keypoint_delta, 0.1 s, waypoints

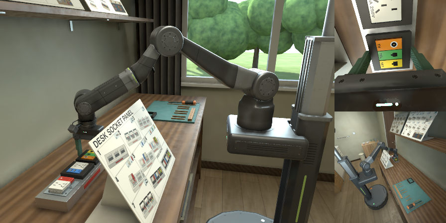R -307 480 893, -1 100 1, -98 -1 21, 85. Base. Camera 541, 0 32 95, 100 0 0

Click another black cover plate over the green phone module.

R499498499493499504512500500 B500499500
